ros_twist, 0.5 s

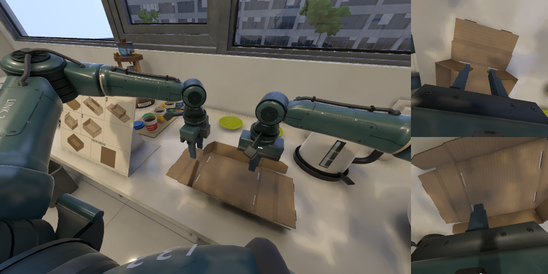R 432 -14 85, 1 0 -100, 7 100 0, 0. L 433 183 94, 0 0 -100, 100 -6 0, 43. Base. Head 20 38. Camera 110 30 436, 73 27 -62, 35 -94 0

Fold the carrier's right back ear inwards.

right_twist: {linear: {x: 0.145, y: -0.138, z: -0.001}, angular: {x: 0.00, y: 0.00, z: 0.00}}
right_gripper: {position: 0.000}
left_twist: {linear: {x: 0.004, y: -0.033, z: 0.004}, angular: {x: -0.01, y: 0.00, z: 0.00}}
left_gripper: {position: 0.108}
cmd_vel: {linear: {x: 0.000, y: 0.000}, angular: {z: 0.000}}
head: {pan: 0.00, tilt: 0.00}
